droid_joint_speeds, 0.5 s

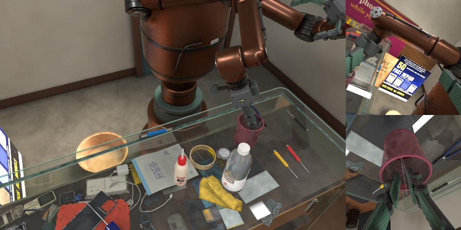R joints 136 -24 142 86 -81 -81 -93, 645 -44 104, 22 38 -90, -87 50 0, 17. L joints 46 54 -5 91 -41 79 -35, 519 175 377, -7 -100 -7, -95 4 32, 138. Torso joints 363. Camera 1122 -583 814, -62 31 -72, 42 91 3

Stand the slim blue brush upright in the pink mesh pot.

[0.08, 0.04, -0.05, 0.03, -0.06, -0.11, 0.01, 0.88, 0.00, 0.00, 0.00, 0.00, 0.00, 0.00, 0.00, 0.00, 0.000]
